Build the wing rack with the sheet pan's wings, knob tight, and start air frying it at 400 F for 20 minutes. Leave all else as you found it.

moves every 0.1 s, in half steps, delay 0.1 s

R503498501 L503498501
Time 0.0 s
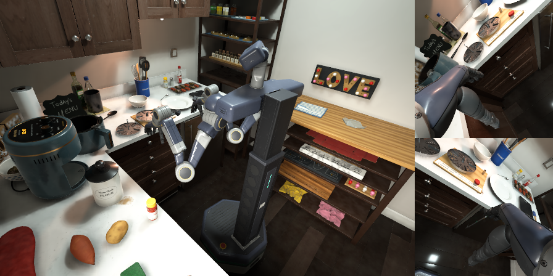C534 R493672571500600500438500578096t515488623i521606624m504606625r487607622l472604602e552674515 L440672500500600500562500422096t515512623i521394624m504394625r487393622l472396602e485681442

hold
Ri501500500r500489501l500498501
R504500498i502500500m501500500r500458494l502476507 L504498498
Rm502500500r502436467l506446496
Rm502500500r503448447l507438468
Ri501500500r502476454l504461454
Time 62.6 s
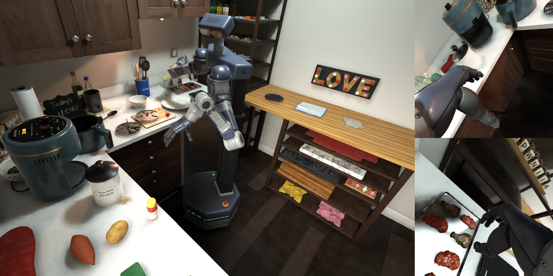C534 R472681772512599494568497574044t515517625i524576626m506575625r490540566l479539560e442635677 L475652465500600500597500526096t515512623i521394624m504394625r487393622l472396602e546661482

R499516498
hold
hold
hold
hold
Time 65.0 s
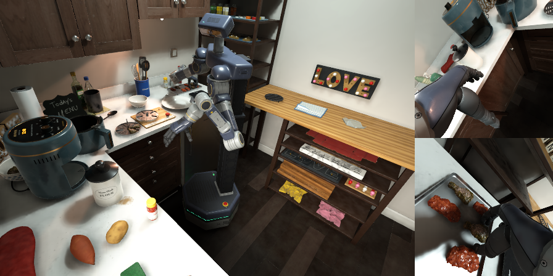C534 R472700769512599495569496572052t514513625i524581626m506581625r490540566l479539560e445644673 L475652465500600500597500526096t515512623i521394624m504394625r487393622l472396602e546661483

Ri500494499m500495500
Ri500493500m500495500
Rt501505500m500495500
Ri500495500m500495500
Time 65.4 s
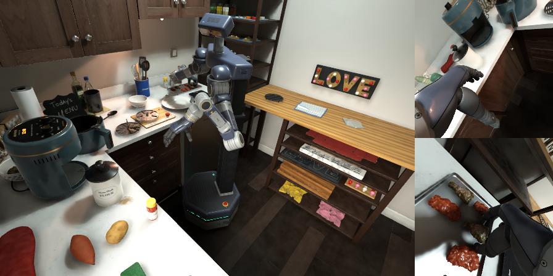C534 R472700768512599495569496572043t514515625i524572626m506574625r490540566l479539560e445644673 L475652464500600500597500526096t515512623i521394624m504394625r487393622l472396602e546661483

Rt501505500i500493500m500495500
Rt501501500i500493500m500500499
Rt501503499i499499499m500499499
Rt501508499i499498499m500497499r500500499l500500499
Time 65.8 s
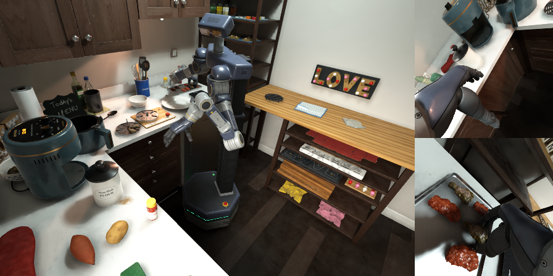C534 R472700769512599495569496572040t515515625i525567626m506572625r490540566l479539560e445644674 L475652465500600500597500526096t515512623i521394624m504394625r487393622l472396602e546661483

Rt501513498i499497498m500495499r500500497l500500497
Rl501500497
Ri499495499m500495499r500500497
Rr500500497l501501498
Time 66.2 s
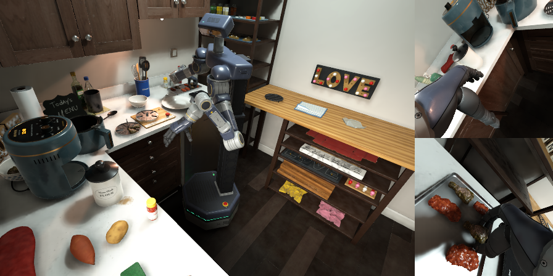C534 R472700768512599495569496572038t514517624i524568625m506571625r491540563l479539557e445644673 L475652465500600500597500526096t515512623i521394624m504394625r487393622l472396602e546661483

Rl500500498
Rr500500497l500500498
Rr500500497l500500498
hold
R504500500r499501497l500501498
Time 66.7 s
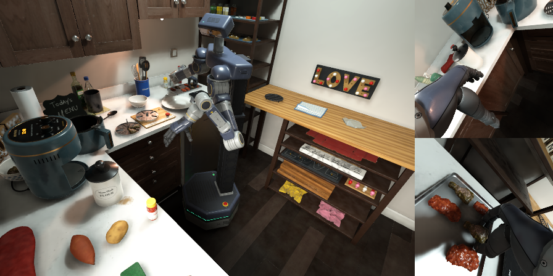C534 R472700768512599495569496572037t514517624i524568625m506570625r491540559l479540554e445644673 L475652465500600500597500526096t515512623i521394624m504394625r487393622l472396602e546661483

R504484500
R503462501
R501430502r500501499l500501499
R501406497
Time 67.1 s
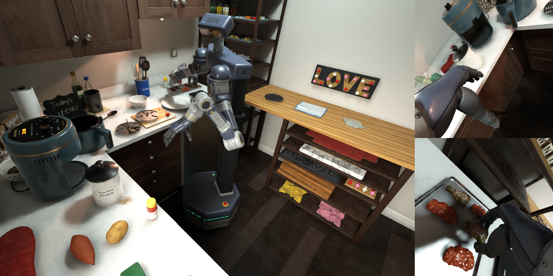C534 R473692769512599495569496572037t515517624i524568625m506571625r490541557l478541552e443641673 L475652465500600500597500526096t515512623i521394624m504394625r487393622l472396602e546661483

R493394490t501509499i500496499r500502499l500501499e470454495
R480396479500494500500t501507499i500497499m500496498e463450486
R459424461498476501500r500501500e460476454
R439456444500458500500t500508499r500500501l501499501e456496426
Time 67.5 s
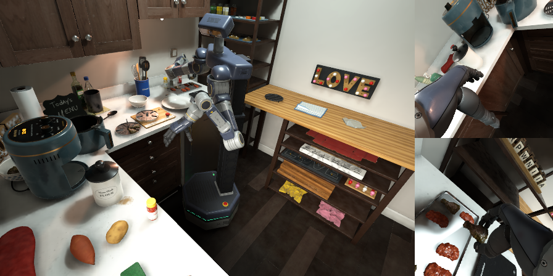C534 R467671764512599496563496578038t515517624i524568625m506570625r490542556l478542551e435633669 L475652465500600500597500526096t515512623i521394624m504394625r487393622l472396602e546661483

R426480433500448500500t500509499i499496499m500496499e457506407
R419494425500446500500t500510499m500495499e466510402
R418500421499448498500t500511499r500501499l500501499e475512402
R418500421499448498500t500510499i500495499e483510405
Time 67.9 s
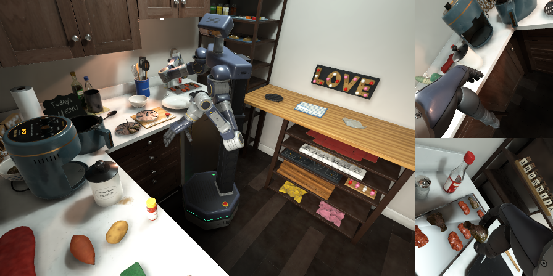C534 R449668748513599501527495596037t515517624i524568625m506571625r490542557l479541552e427635647 L475652465500600500597500526096t515512623i521394624m504394625r487393622l472396602e546661483

R419500421498448501500
R421498420498448501500
R422500417498448501500
R424500416500448500500e509504423
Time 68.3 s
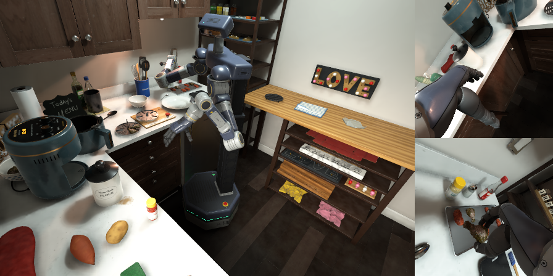C534 R430668730511599506487496599037t514517624i524568625m506571625r490543556l478542551e426637627 L475652465500600500597500526096t515512623i521394624m504394625r487393622l472396602e546661482

R426498417500448500500
R430500415498446501500
R433500411498446501500
R434500410498448501500
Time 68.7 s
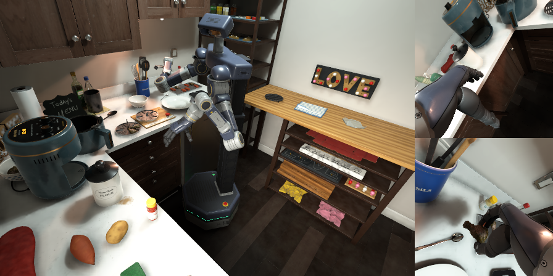C534 R413668711508599510448495585037t514517624i524568625m506571625r490543556l478542551e430639612 L475652465500600500597500526096t515512623i521394624m504394625r487393622l472396602e546661483

R436500409498448501500e523504445
R440500408500448500500e523502449
R442498404500448500500
R446498402498448501500
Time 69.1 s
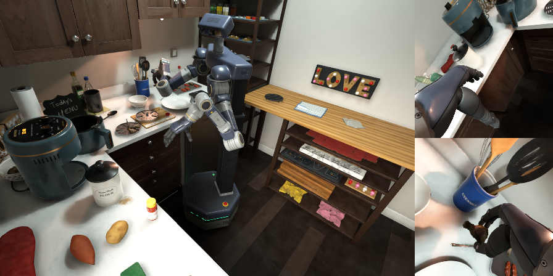C534 R399668690504599513419495558037t514517624i524568625m506571625r490543556l478542551e436641600 L475652464500600500597500526096t515512623i521394624m504394625r487393622l472396602e546661483

R449500400497448499500
R451500399497448499500e524502465
R453500398498448501500e523498467
R456500396498448501500e523500470
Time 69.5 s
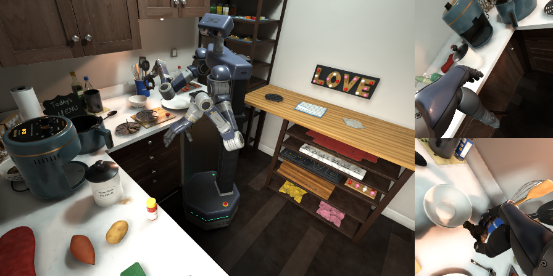C534 R386668667499599513402496521037t514517624i524568625m506571625r490543556l478542551e442642592 L475652464500600500597500526096t515512623i521394624m504394625r487393622l472396602e546661483

R461500396500448500500e521502475
R462498394498448501500e517500477
R463498393498448501500e517498480
R465498392498448501500e514496484
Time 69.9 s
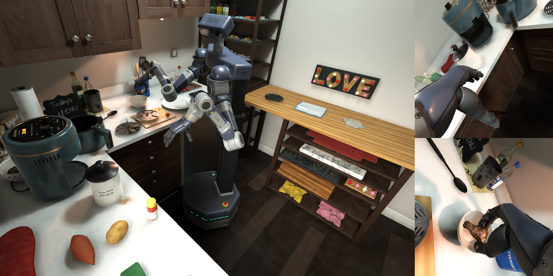C534 R377668643494599512402496481037t514517624i524568625m506571625r490543556l478542551e446642587 L475652464500600500597500526096t515512623i521394624m504394625r487393622l472396602e546661483

R468500393498450501500e512494484
R472500392500450500500e509494486
R474498391500448500500e503492489
R476498391498448501500e500488491
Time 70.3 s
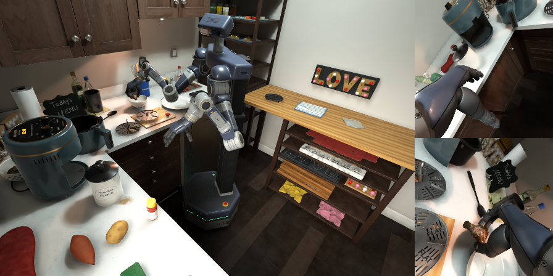C534 R370668618490599508417496444037t514517624i524568625m506571625r490543556l478542551e448641583 L475652464500600500597500526096t515512623i521394624m504394625r487393622l472396602e546661483

R478498390498448501500e497486495
R480498390498448501500e494484497
R483498391498448501500e488482499
R485500390498448501500t502510499i499496499m499494498e485478501
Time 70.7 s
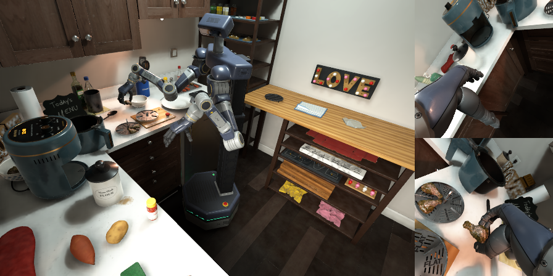C534 R364668592487599503446496416037t514517624i524568625m506571625r490543556l478542551e447638582 L475652464500600500597500526096t515512623i521394624m504394625r487393622l472396602e546661483

R485498390500448500500e480472504
R488502396500450500500e475470509
R492516416498460501500
R494530442498470501500
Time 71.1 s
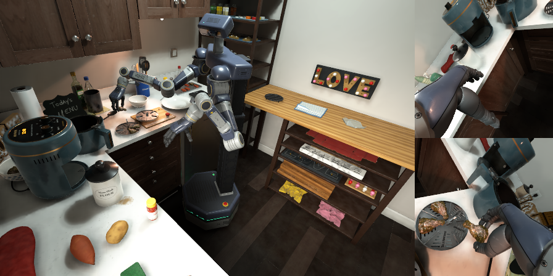C534 R361670569487599499480497402037t516517624i524568625m506570625r490543556l478542551e443632584 L475652464500600500597500526096t515512623i521394624m504394625r487393622l472396602e546661483

R498536471498484501500t499510498
R500534491
R500522500
hold
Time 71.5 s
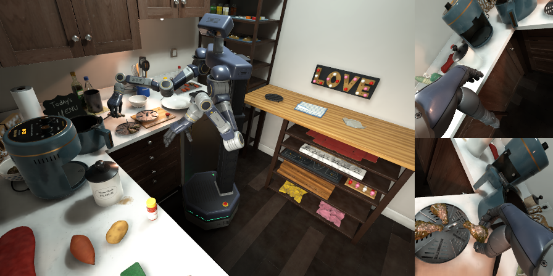C534 R360677564487599498488496401037t515517624i524568625m506570625r490543556l478542551e442634586 L475652464500600500597500526096t515512623i521394624m504394625r487393622l472396602e546661483

R502498504
hold
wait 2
R503498505
hold
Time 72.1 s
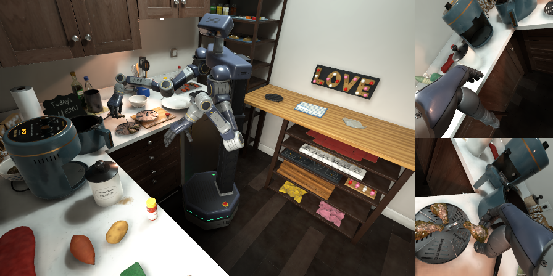C534 R360677565487599498487496401037t515517624i524568625m506570625r490543556l478542551e442634586 L475652464500600500597500526096t515512623i521394624m504394625r487393622l472396602e546661483

R502498504
R502498504
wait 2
R500514504500502500500
R498532508500504500500
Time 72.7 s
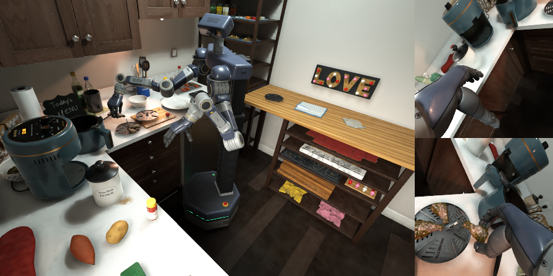C534 R360678565487599498487496401037t515517624i524568625m506570625r490543556l478542551e442634586 L475652464500600500597500526096t515512623i521394624m504394625r487393622l472396602e546661483

R498554508
R500570504
R502568504
R502558504
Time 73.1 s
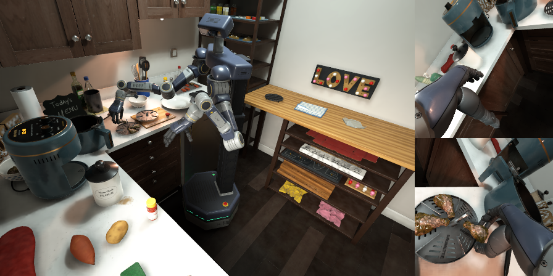C534 R360692566488599498486496401037t515517624i524568625m506570625r490543556l478542551e442640589 L475652464500600500597500526096t515512623i521394624m504394625r487393622l472396602e546661483

R504542503e498508508
R503524501
R501510502t499510499m501494498
hold
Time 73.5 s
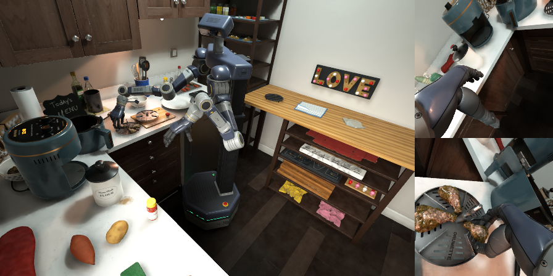C534 R360699566487599498486496401037t515517624i524568625m506570625r490543556l478542551e442641591 L475652464500600500597500526096t515512623i521394624m504394625r487393622l472396602e546661483

hold
hold
Rt500505500i500498500m500497499
Rt501500500i500501500m499500500
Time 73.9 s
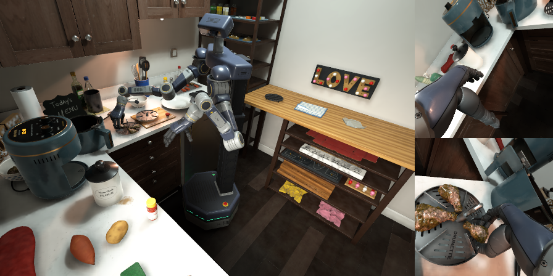C534 R360699566487599498486496401037t514517624i524568625m507570625r490543556l478542551e442641591 L475652464500600500597500526096t515512623i521394624m504394625r487393622l472396602e546661483

Rt500499500i500502500m500502500
Rt500498500i500503500m500503500
Rt500498500
hold
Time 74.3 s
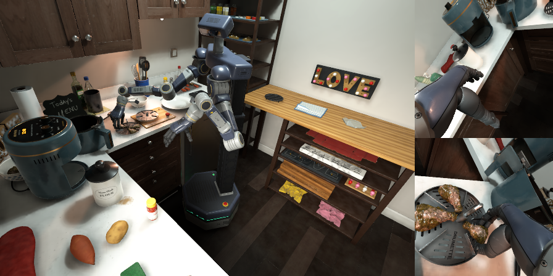C534 R360699566487599498486496401042t514515624i524570625m507573625r490543556l478542551e442641591 L475652464500600500597500526096t515512623i521394624m504394625r487393622l472396602e546661483

Rt500501500i500501500
Rm500501500
hold
Rm500502500
R504488503
R504470503
R501444502t500501500i500504500r500499502l500498502
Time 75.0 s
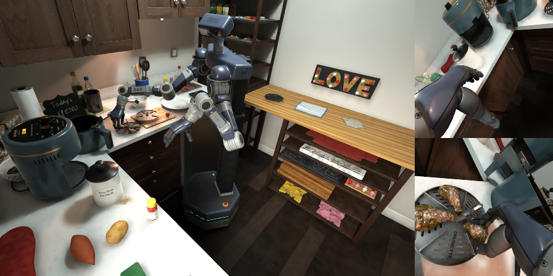C534 R360697566487599498486496401043t514515625i524571625m507575625r490543556l478542551e442641590 L475652464500600500597500526096t515512623i521394624m504394625r487393622l472396602e546661483

R501416502t501502500m500501501r500497504l500499503
R503396510500504500500r500498506l501498506
R505390522499508498500r500499503l500500504e496458480
R509412543499520498500r500500502l500499502
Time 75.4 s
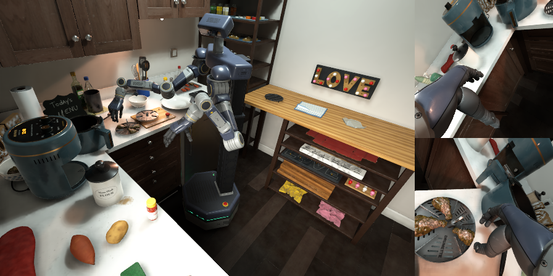C534 R360678567487599498483496401044t515517625i524575625m507576626r490540561l479540555e442634585 L475652464500600500597500526096t515512623i521394624m504394625r487393622l472396602e546661483

R513450572498538496500r500500502l500500502
R517482593498550496500
R519496601498554496500r500500502e522522491
R520502602500554496500r500500502l500500501e517518493
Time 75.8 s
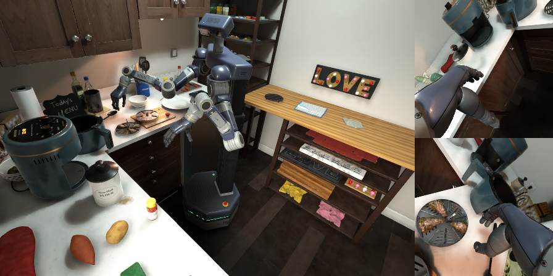C534 R363668583488599500454495411044t515517625i524575625m507576626r490541563l478540558e447636582 L475652464500600500597500526096t515512623i521394624m504394625r487393622l472396602e546661483

R519502603500554496500r500500502e512516498
R520500602498552496500e507512501
R520498602496552497500r500500501l501499501e504510503
R523500603498554496500e504510503
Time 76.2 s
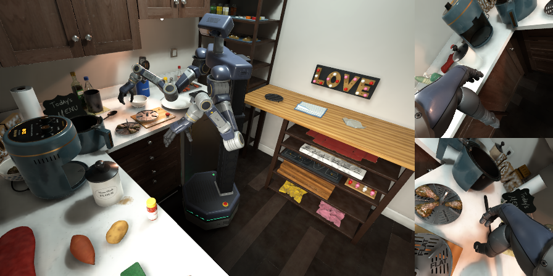C534 R368668606492600502422495437044t515517625i524575625m507576626r490540565l478540559e449639582 L475652464500600500597500526096t515512623i521394624m504394625r487393622l472396602e546661483

R523500603499554498500e499508507
R525500602499552498500e496506509
R528500603496552497500e491504509
R529500602497554499500e490502510
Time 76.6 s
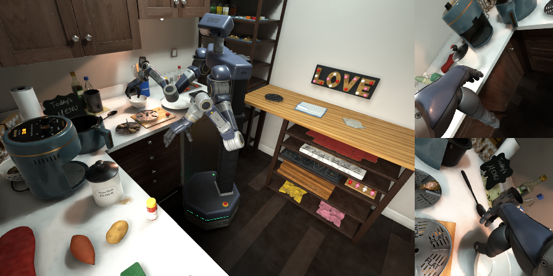C534 R373668628495600503404496474044t515517625i524575625m507576626r490540566l479539559e448641583 L475652464500600500597500526096t515512623i521394624m504394625r487393622l472396602e546661483

R531500601497554499500e488500511
R534500602497552499500e485498515
R536500601497552499500e483498518
R536500601498554501500e483498518
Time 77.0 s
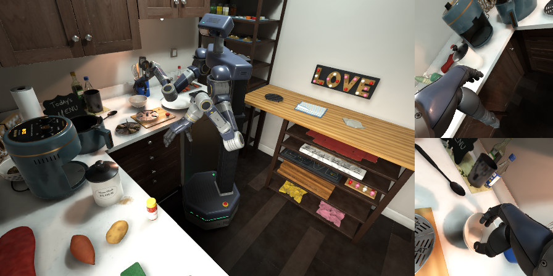C534 R381668651496600502401496515044t515517625i524575625m507576626r490540566l479539559e445640587 L475652464500600500597500526096t515512623i521394624m504394625r487393622l472396602e546661483

R537500600498554501500e479496520
R541500598498552501500e476494524
R543500597498552501500e476492527
R544500596496554502500
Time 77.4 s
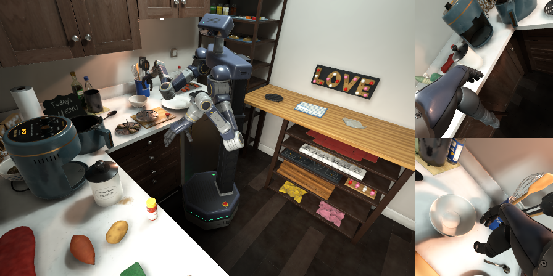C534 R389668672496600502416496554044t515517625i524575625m507576626r490540566l479539559e439639592 L475652464500600500597500526096t515512623i521394624m504394625r487393622l472396602e546661483

R544500596496554502500
R546500596499554503500
R546500596499552503500
R548500595499552503500e470486545
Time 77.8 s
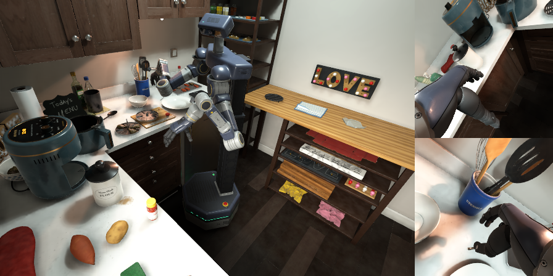C534 R400668693495600501445496584044t515517625i524575625m507576626r490540566l479539559e433637602 L475652464500600500597500526096t515512623i521394624m504394625r487393622l472396602e546661483

R548500595499554503500
R549500592499554503500
R549498592501554502500
R549498592501552502500
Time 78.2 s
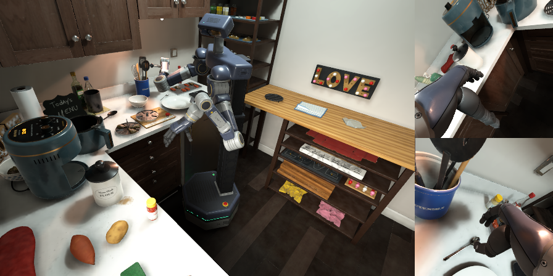C534 R410669714493600502484497599044t515517625i524575625m507576626r490540566l479539559e427635615 L475652464500600500597500526096t515512623i521394624m504394625r487393622l472396602e546661483

R550500589502552504500
R550500589502554504500e487490573
R550500589502554504500e490488580
R550500589502554504500
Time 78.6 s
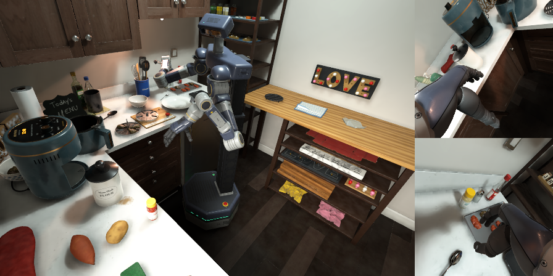C534 R421668734493600506525496597044t515517625i524575625m507576626r490540566l479539559e424632632 L475652465500600500597500526096t515512623i521394624m504394625r487393622l472396602e546661483

R550500589502554504500
R548502586502554504500
R546508578502554504500
R537526562504544503500
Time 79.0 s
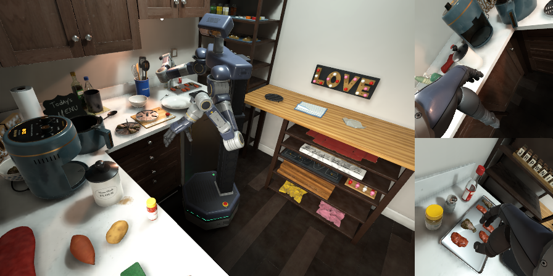C534 R432669754494599509562496578044t515517625i524575625m507576626r490540566l479539559e427631653 L475652465500600500597500526096t515512623i521394624m504394625r487393622l472396602e546661483

R526552545504526503500
R516562526501510502500e518518529
R507552510
R502532499
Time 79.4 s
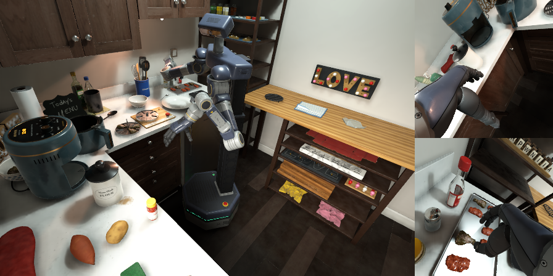C534 R437680763495599511575496566044t515517625i524575625m507576626r490540566l479539559e431635661 L475652465500600500597500526096t515512623i521394624m504394625r487393622l472396602e546661483

R501514497
hold
hold
hold
R502498499500502500500
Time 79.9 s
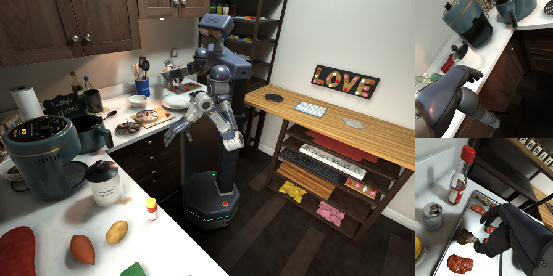C534 R437683762495599512574496567044t515517625i524575625m507576626r490540566l479539559e432636660 L475652465500600500597500526096t515512623i521394624m504394625r487393622l472396602e546661483

R498504501t500496500i499505500m500505500
R492514506
R486530512500502500500t500496500
R480548517500504500500i500502500
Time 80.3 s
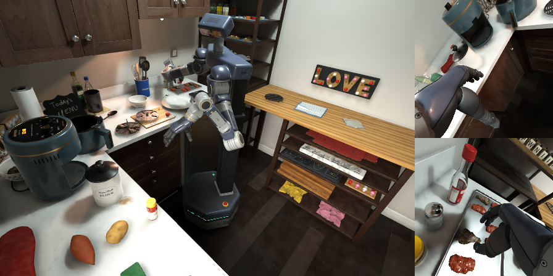C534 R435686763495599512575496566051t515514625i523579625m507580626r490540566l479539559e433636663 L475652465500600500597500526096t515512623i521394624m504394625r487393622l472396602e546661483

R482554514
R492552506
R498540501
R504528498
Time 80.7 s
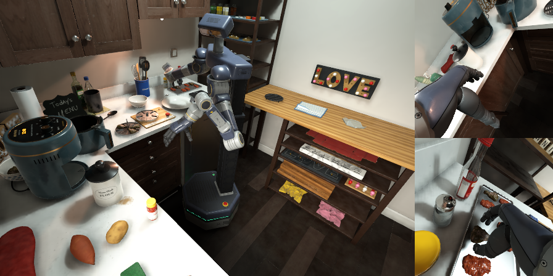C534 R432697766496599511576496565053t515513625i523581625m507581626r490540566l479539559e438640667 L475652465500600500597500526096t515512623i521394624m504394625r487393622l472396602e546661483

R504514498
R502504499
hold
hold
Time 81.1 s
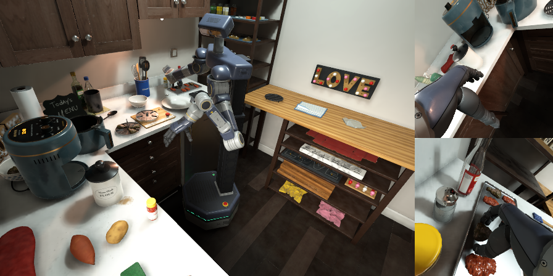C534 R432700766495599512576496565053t515513624i523581625m507581626r490540566l479539559e438640667 L475652465500600500597500526096t515512623i521394624m504394625r487393622l472396602e546661483

Rt500505500i500496500m500495500
Ri500495500m500494500
Rt500505500i500495500
Rt500505500i500495500m500494500
Rt500505500i500495500m500494500
